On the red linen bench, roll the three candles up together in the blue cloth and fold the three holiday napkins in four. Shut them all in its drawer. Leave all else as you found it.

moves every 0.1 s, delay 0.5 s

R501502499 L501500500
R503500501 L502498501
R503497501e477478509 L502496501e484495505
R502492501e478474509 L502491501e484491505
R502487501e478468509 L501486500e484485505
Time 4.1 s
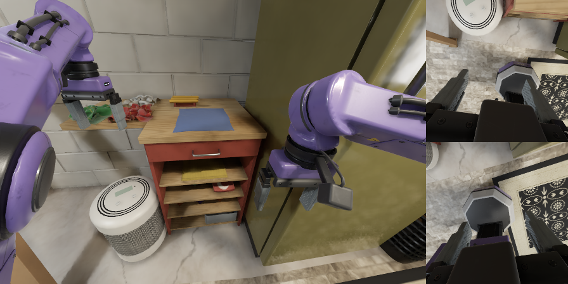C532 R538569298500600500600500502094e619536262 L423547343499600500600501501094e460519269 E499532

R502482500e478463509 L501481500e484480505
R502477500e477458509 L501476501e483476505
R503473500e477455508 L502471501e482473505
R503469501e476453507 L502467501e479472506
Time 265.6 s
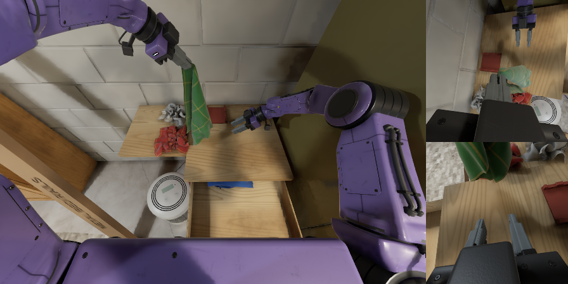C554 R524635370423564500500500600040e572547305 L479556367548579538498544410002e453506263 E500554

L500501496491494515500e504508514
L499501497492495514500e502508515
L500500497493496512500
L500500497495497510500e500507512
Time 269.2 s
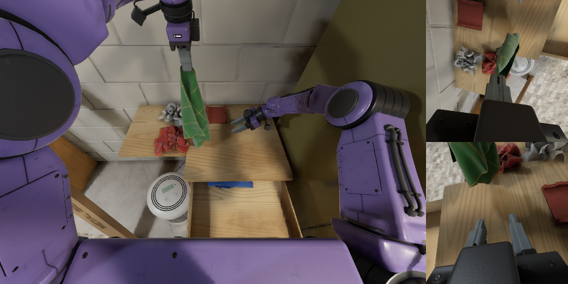C554 R524635370423564500500500600040e572547305 L479557364500598517500517402002e458512273 E500554

hold
hold
hold
hold
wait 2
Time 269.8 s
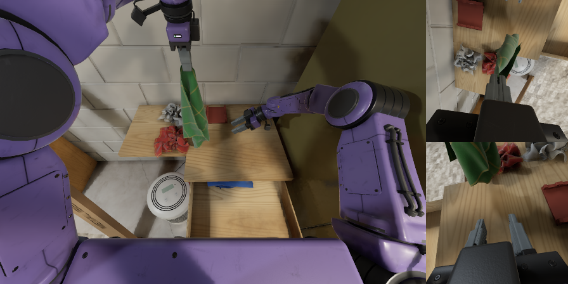C554 R524635370423564500500500600040e572547305 L479557364500598517500517402002e458512273 E500554

hold
hold
hold
hold
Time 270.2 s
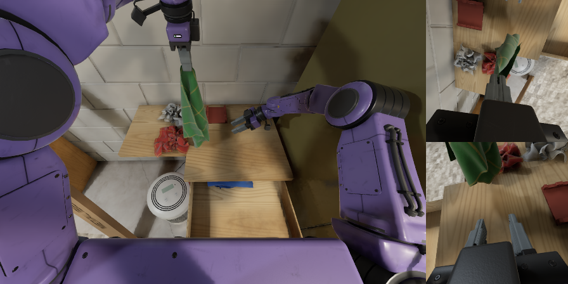C554 R524635370423564500500500600040e572547305 L479557364500598517500517402002e458512273 E500554

hold
hold
L500500500500504500500e495498501
L500500500500507501500e491497502
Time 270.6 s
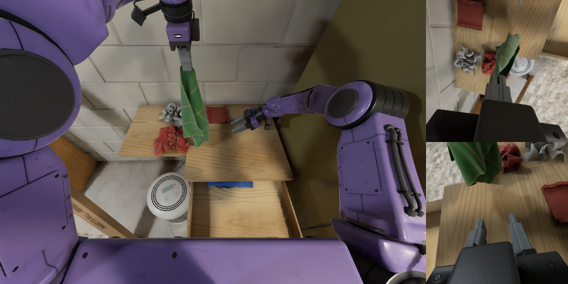C554 R524635370423564500500500600040e572547305 L479557364500598517500517402002e458512273 E500554

L499500500500511502500
L500500500500514502500e485498504
L500500500500517503500e483499505
L500500500500519503500
L500499500500520504500
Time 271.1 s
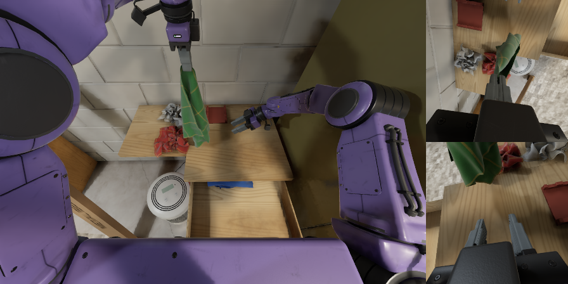C554 R524635370423564500500500600040e572547305 L478557364500598517497517402002e457512273 E500554

L500499500500521504500
L500499500500523504500
L500500500500524504500
L500500500500524504500
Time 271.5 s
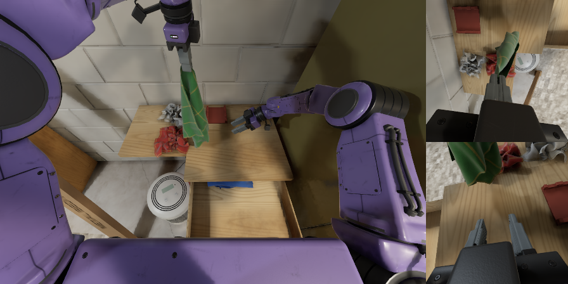C554 R524635370423564500500500600040e572547305 L479557364500598517481517403002e453511274 E500554

L500500500500524504500
L500500501500523504500
L500500501500523504500
L500500500500522504500
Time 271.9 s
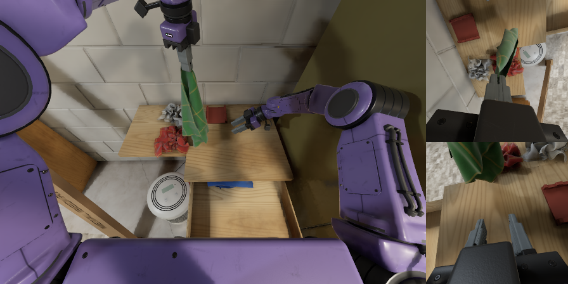C554 R524635370423564500500500600040e572547305 L478557364500598517453515413002e449511276 E500554

L500500500500521504500
L500500500500521503500
L500500500500520503500
L500500500500521503500
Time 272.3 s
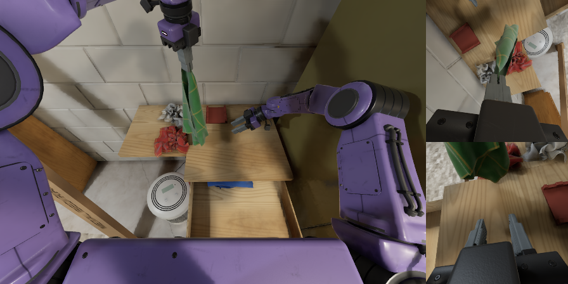C554 R524635370423564500500500600040e572547305 L478557364500598517433513427002e448511277 E500554

L500500500500521504500
L500500500500522504500
L500499501500522504500
L500499501500522504500
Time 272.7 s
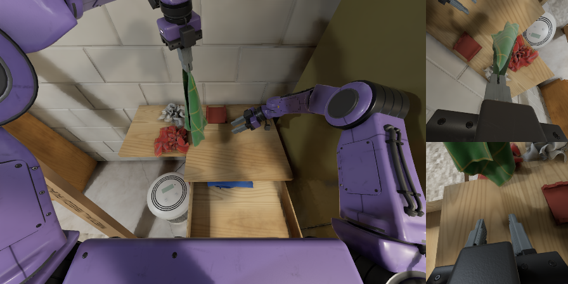C554 R524635370423564500500500600040e572547305 L478557364500599517415509448002e445512278 E500554

L500500501500522504500
L500500500501521503500
L500500500500521503500
L500499500500520503500
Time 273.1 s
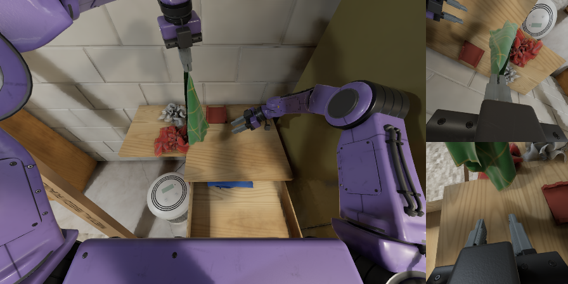C554 R524635370423564500500500600040e572547305 L478557364500599517404505471002e443512279 E500554

L500500500500519504500
L500500501500518503500
L501500501500517503500
L500500500500515502500
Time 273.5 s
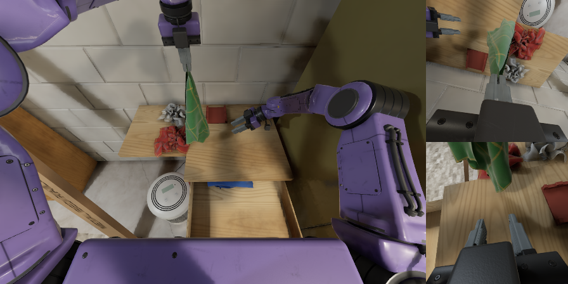C554 R524635370423564500500500600040e572547305 L478557365500598517400501493002e442513280 E500554

L500500500500513502500
L500500500500511502500
L500499500500509502500
hold
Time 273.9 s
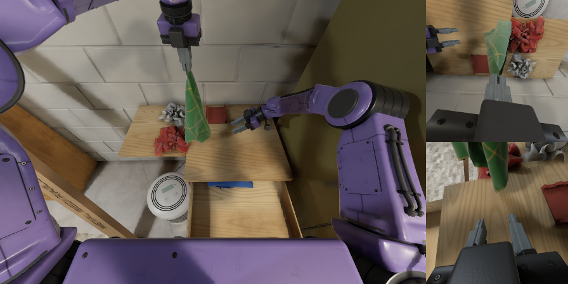C554 R524635370423564500500500600040e572547305 L478557365500599517401497515002e440513281 E500554

hold
hold
hold
hold
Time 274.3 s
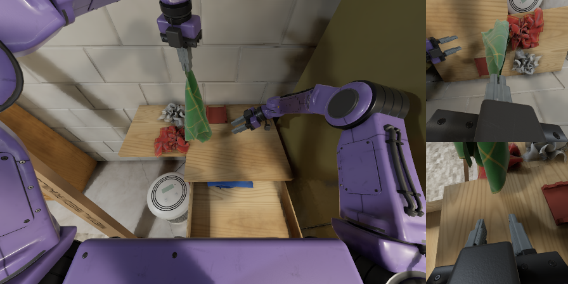C554 R524635370423564500500500600040e572547305 L478557365500599517405495530002e439514282 E500554

hold
hold
hold
hold
